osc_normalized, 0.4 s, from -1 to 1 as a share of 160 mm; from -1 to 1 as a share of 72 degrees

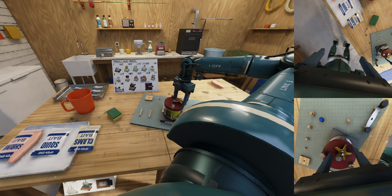R 262 -536 156, 0 1 -100, -93 37 0, 67. L 352 19 513, 0 0 -100, 0 -100 0, 110. Base. Head -47 35. Camera 89 -65 493, 55 -60 -57, -74 -68 0

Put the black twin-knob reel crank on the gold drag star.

[-0.031, -0.003, 0.156, 0.000, 0.000, 0.079, -0.21, 0.000, 0.000, 0.000, 0.000, 0.000, 0.000, -1.00, 0.000, 0.000, 0.000, 0.000, 0.000]
